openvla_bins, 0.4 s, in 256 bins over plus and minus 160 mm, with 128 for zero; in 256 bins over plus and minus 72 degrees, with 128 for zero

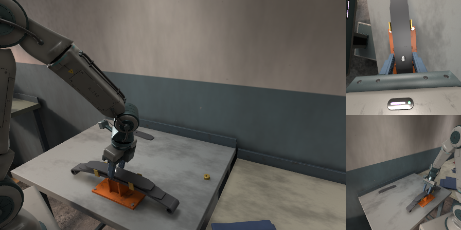R -194 187 761, -27 80 54, 47 -38 80, 42. Base. Camera 575, -3 -91 -41

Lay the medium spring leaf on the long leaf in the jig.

128 133 130 128 128 128 74 128 128 128
